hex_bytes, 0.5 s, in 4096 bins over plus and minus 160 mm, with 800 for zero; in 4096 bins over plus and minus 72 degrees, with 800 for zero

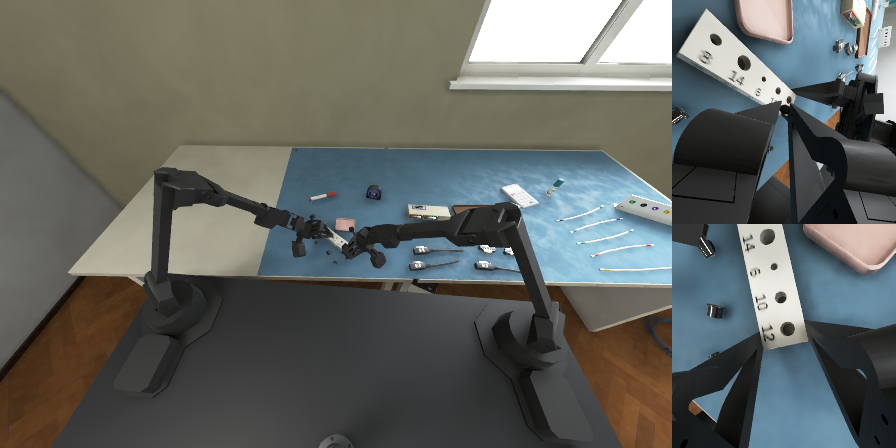R 48 739 506, -38 86 35, 68 0 73, 39. L -23 692 526, 76 64 12, 63 -67 -38, 8. Camera 761, 0 76 65, 100 0 0

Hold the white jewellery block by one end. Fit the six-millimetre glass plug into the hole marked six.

80080080080080080079B8A17D68B685471EC9DF3E
